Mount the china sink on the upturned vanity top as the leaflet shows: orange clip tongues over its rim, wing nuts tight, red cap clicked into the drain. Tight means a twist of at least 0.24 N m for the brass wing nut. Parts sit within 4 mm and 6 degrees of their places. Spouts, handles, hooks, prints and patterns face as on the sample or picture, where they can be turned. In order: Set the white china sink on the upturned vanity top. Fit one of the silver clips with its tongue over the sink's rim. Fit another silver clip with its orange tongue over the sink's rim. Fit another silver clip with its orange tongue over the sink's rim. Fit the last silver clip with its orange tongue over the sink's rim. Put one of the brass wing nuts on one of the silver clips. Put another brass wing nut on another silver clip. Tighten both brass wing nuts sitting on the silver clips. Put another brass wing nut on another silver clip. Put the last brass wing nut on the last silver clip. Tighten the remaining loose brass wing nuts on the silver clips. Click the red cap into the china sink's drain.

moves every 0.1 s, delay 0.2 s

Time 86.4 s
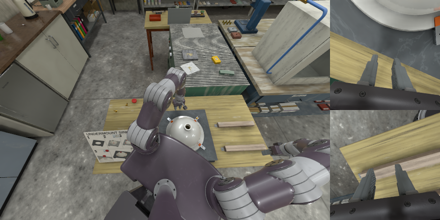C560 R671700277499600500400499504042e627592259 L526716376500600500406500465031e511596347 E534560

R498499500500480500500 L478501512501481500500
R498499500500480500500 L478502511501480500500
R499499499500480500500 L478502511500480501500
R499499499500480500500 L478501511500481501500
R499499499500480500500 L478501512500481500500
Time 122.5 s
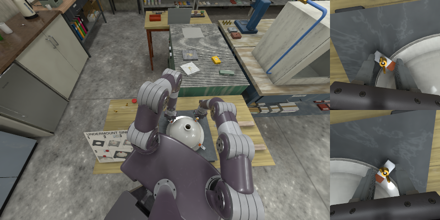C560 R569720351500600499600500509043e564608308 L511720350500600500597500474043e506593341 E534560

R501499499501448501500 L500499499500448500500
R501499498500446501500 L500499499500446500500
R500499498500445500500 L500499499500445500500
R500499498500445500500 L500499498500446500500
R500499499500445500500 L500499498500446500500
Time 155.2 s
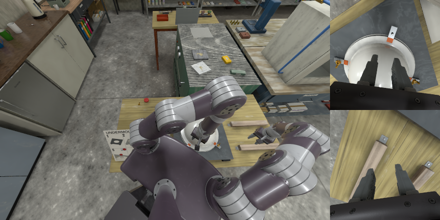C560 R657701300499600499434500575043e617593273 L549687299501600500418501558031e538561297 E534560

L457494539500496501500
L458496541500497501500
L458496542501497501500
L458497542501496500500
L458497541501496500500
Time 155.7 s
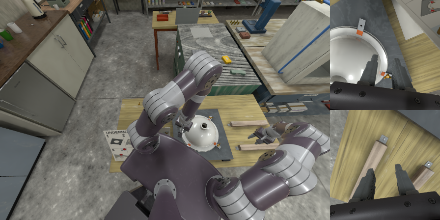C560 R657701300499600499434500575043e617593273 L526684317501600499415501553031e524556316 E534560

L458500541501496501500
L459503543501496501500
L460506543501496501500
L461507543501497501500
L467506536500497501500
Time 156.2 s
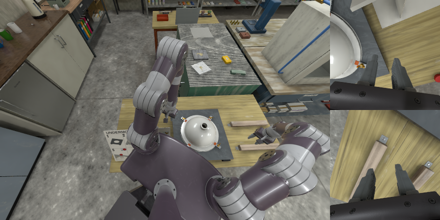C560 R657701300499600499434500575043e617593273 L505683339501600499412501547031e503556335 E534560

L477503527
L484501520501498500500
L485501517
L486501515
L485502516500499499500
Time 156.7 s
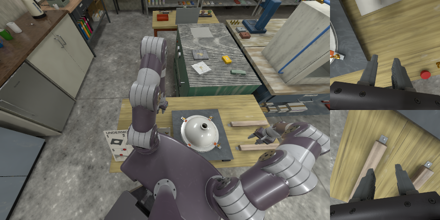C561 R657701300499600499434500575043e618593273 L492687353500600499410500543031e489560343 E534560

L476505524500497499500
L466509533500496500500
L459515536500497500500
L457518535501497501500
L456520533501496501500
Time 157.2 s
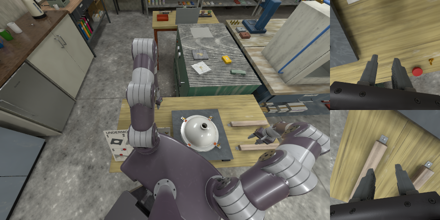C560 R657701300499600499434500575043e617593273 L480689366501600499408501539031e479564348 E534560

L457520533501496501500
L457522532500496500500
L457523531501496501500
L459527528501496501500
L461532526501497501500
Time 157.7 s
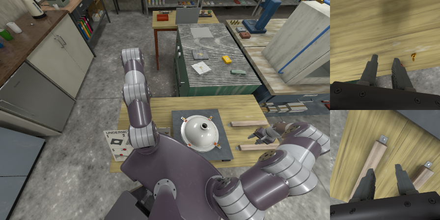C560 R657701300499600499434500575043e618593273 L461699382501600499406501534031e463578355 E534560

L463535523501497501500
L466534521501497501500
L474526516501497501500
L483517510
L492508504
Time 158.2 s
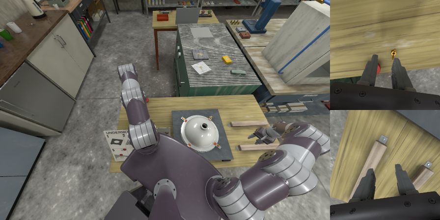C561 R657701300499600499434500575043e618593273 L441714396501600499404501528031e451601358 E534560

L498502500
L500499499
hold
hold
hold
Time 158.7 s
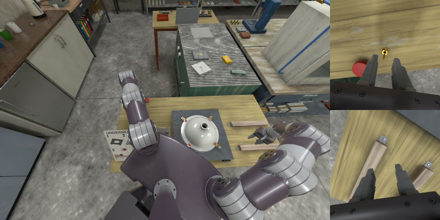C560 R657701300499600499434500575043e618593273 L434721400500600500404500527031e449609358 E534560

L501499499
L502499498
hold
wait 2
L500502500500502500500
L499507500500504500500
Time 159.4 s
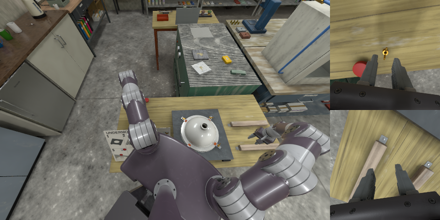C561 R657701300499600499434500575043e618593273 L435721400500600500404500527031e450609358 E534560

L500514499
L500519499
L500523499
L500522499501501500500
L500518499
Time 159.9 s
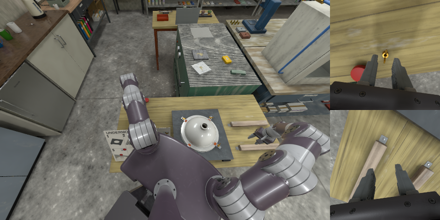C561 R657701300499600499434500575043e618593273 L435726400500600499405500530031e450615358 E534560

L500513499
L500506499
hold
hold
hold
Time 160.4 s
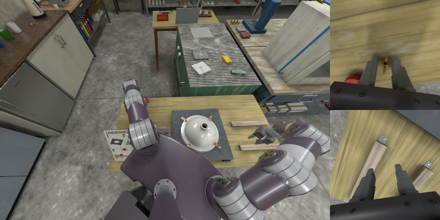C561 R657701300499600499434500575043e618593273 L435735400500600500405500531031e450625357 E534560

L500499499500500500469
hold
hold
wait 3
R490501498 L500492499
R479502496500499500500 L502483498
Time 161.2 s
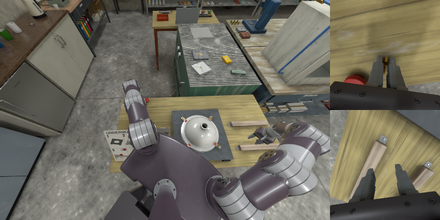C561 R657701300499600499434500575043e618593273 L435735400500600500405500531013e450625357 E534560

R463504494500498500500 L508471497
R451506493500497500500 L518464495500501500500
R444508493500497500500 L530460493499503500500
R444508493501497501500 L540461490499504500500
R444508492501497501500 L546464487499504499500
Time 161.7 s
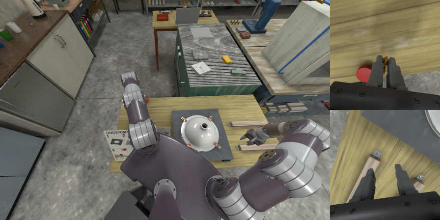C561 R640703298500600499432501573043e613587274 L440723399500600501405500532013e452612359 E534560

R444508492500497501500 L548467484499504499500
R443508492500497500500 L549471482499504499500
R446508493500497500500 L550474480500504500500
R459513494500497501500 L550475479500504500500
R476519496 L550476478499505499500
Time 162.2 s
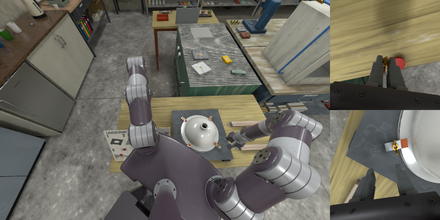C561 R614707295500600499429501570043e601582280 L461708393500600500407500538013e466589359 E534560

R490519498 L550478474499505499500
R498513499 L549482470499504499500
R500506499 L548484467500504499500
L547485466500504499500
L546486465499504500500
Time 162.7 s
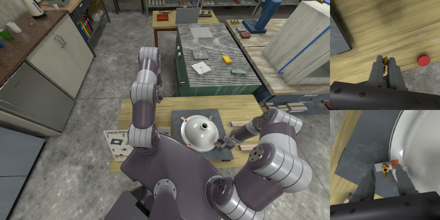C561 R602715293499600499427500568043e596588285 L488696380500600500411500545013e483575354 E534560

L545488463499504500500
L542491460499504499500
L540495456499504499500
L537497453499504499500
L536498452500505500500
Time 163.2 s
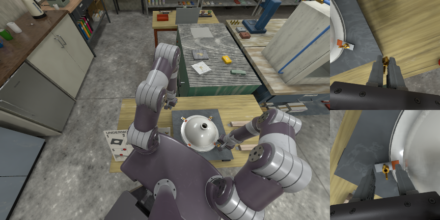C560 R602715293499600499427500568043e596588285 L511691361500600500414500551013e501566344 E534560

L534500451500505500500
L532502450500504500500
L528505449500504500500
L525509448500504500500
L522511447500504500500
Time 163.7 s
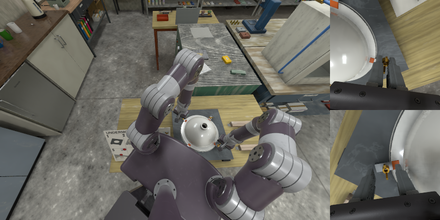C560 R602715294499600499427500568043e596588285 L528691337500600500418500558013e519564330 E534560

L521512447500504500500
L520515448499504499500
L517521449499504499500
L514526450499504499500
L511529454499504499500
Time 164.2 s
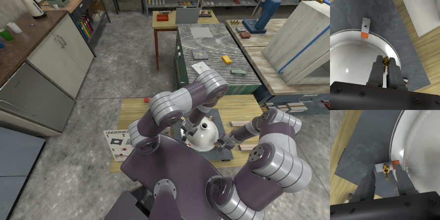C560 R602715294499600499427500568043e596589285 L539698310500600501423499563013e536569311 E534560

L507530467499503499500
L503529482499502500500
L501523493
L500515498
L499507500500500499500
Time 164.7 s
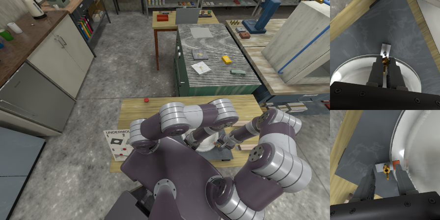C560 R602715294499600499427500568043e595589286 L543713293499600500426499567013e547584294 E534560

Le472501495
Le472499495
Le472498495
L499499499
hold
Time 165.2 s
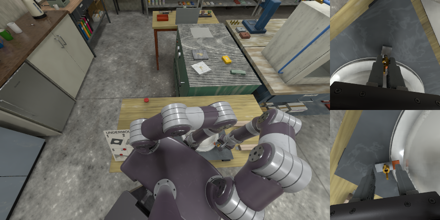C560 R602715294499600499427500568043e596589286 L544716293500600500426500567013e548588293 E534560

R498499501
hold
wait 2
R499504500 L498501500
R499508501 L498502500
R499508501 L498504500
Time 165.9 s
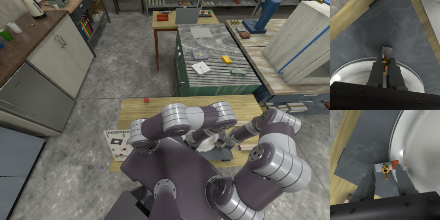C560 R602715294499600499427500568043e595589286 L544716293500600500426500567013e548588293 E534560

R499506500501500499460 L498505500
R499503500501500499460 L498506500
R499500499500500500469 L499505499
L499503499
L500501499
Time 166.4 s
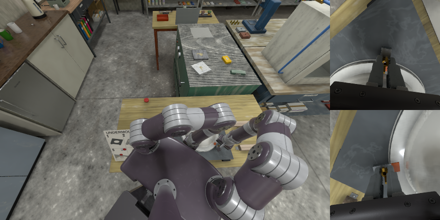C560 R602719294500600500427500568014e596592286 L543719293500600500426500567013e549591293 E534560

hold
hold
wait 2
R499499499500517500500 L500501499500523500500
R499499499500535500500 L500501499500545500500
R499499499500543500500 L500501499500556500500
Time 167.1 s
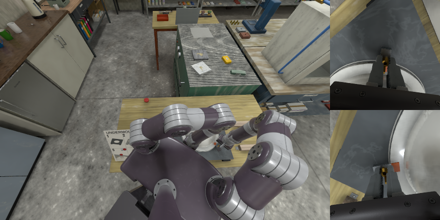C560 R602719294500600500427500568013e596592286 L543719293500600500426500567013e549591293 E534560

R499499500500543500500 L500501499500556500500
R499499500500544500500 L500501500500557500500
R499499500500544500500e499500498 L500501500500557500500
R499499500500543500500e499500498 L500501500500557499500
R499499500500543500500 L500501500500557499500
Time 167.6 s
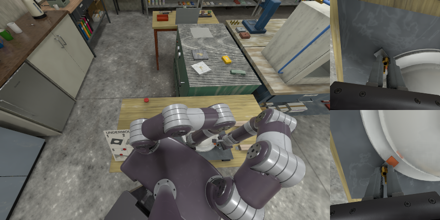C560 R602719294500600500489500599013e597592288 L543719293500600500507500600013e549592293 E534560

R499499501500543500500 L500501501500557500500
R499499501500543500500 L500501501500557500500
R499499501500543500500 L500500501500557499500
R499499501500543500500 L500500501500557499500
R499499501501543500500 L501500501500557499500
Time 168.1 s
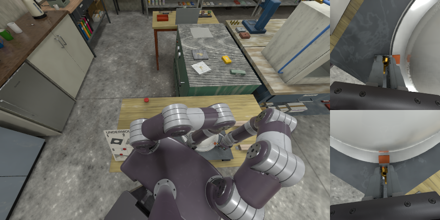C560 R602719295500600499562501578013e597592289 L543719293499600500588501547013e549591294 E534560

R499499502501543500500 L501500501500557499500
R500498502500543500500 L501500501500557499500
R500498502500543500500 L501500501500557499500
R500498502501543500500 L502500501500557499500e503501500
R500498502501540500529 L502500501500553499529
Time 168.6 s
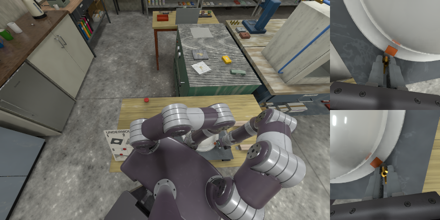C560 R602719294500600499599501512013e597592289 L543719293500600500587500451013e548591294 E534560

R501498502500525500500 L502500501500535499500
R500499501500510500500
hold
R498499499500495499500 L498499499500496500500
R498498499500476499500 L498499499500477500500
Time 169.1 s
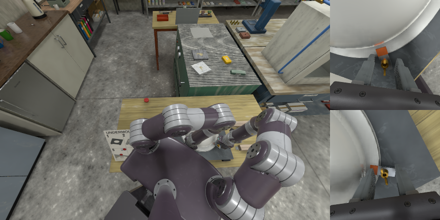C560 R602719294499600499591500458042e597592288 L543719293500600500534500406042e549592293 E534560

R498499499500455500500 L498499499500456500500
R499499500500444500500 L499500500500444500500
R499500500500442500500 L499500500500442500500
R499499500500442500500 L499499500500441500500
R499499499500442500500 L499499499500441500500
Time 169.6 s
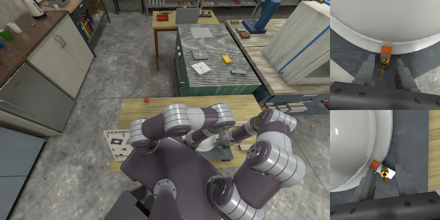C560 R602719294500600499599500510042e597592288 L543719293500600500576500435042e549592294 E534560

R499499499500442500500 L499499499500442500500
R499499499500442500500 L499500500500442500500
R499499499500442500500e501501502 L500499500500442500500
R499499500500443500500 L499499500500442500500
R498500500500443500500 L499499500500442500500
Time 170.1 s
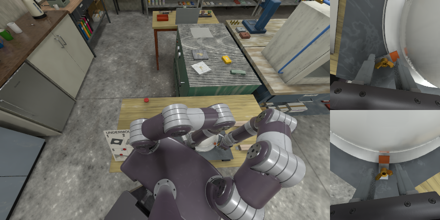C560 R602719294500600499541501591042e597592288 L543719293500600500594500533042e548592294 E534560

R498499500500442500500 L498500500500441500500
R498499499500442500500 L499500499500441500500
R499499499500443499500 L499499499500442500500
R499499499500443500500 L499499500500442500500
R499499500500442500500 L499499500500442500500
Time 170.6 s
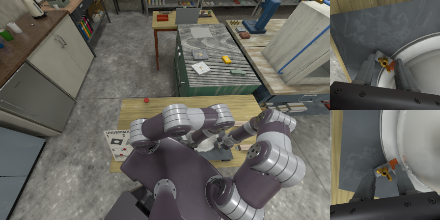C560 R602719294499600499441500581042e597592288 L543720293500600500518500598042e548592293 E534560

R499499500500442500500 L499500500500442500500
R499499500500442499500 L499500500500442500500
R499499499500442499500 L499499500500441499500
R499499500500443500500 L499499499500441499500
R499499500500443500500 L498499499500442500500
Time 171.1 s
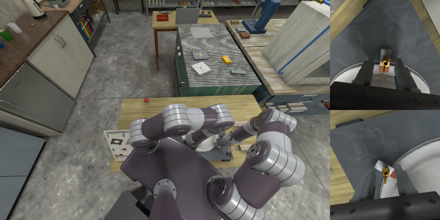C560 R602719294499600500401499490042e597592288 L543720293499600500424500565042e548592293 E534560

R499500499500443500500 L499500500500442500500
R499499500500442499500 L499500500500442500500e503500501
R499499500500442499500 L498499500500442500500
R499499500500442499500 L498499500500442500500
R498499499500443500500 L499499499500442499500
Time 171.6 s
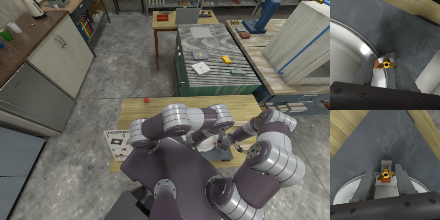C560 R602720294499600500459499409042e597592288 L543720293500600500406500467042e548592293 E534560

R498499500500443500500 L499499499500442499500
R499499500500446500500 L499499500500445500500
R499499499500465500500 L499500500500464500500
hold
hold
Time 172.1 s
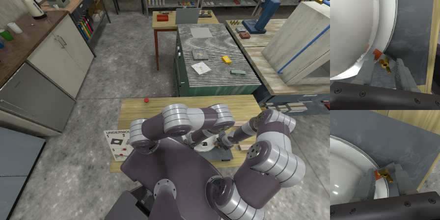C560 R602720294499600500549500413042e597593288 L543720293500600500471500404042e548592294 E534560

R499499500500501499460 L499499500500500500460
R499499500500500499460 L499499500500500500460
R499499500500500500462 L499499500500500500466
hold
hold
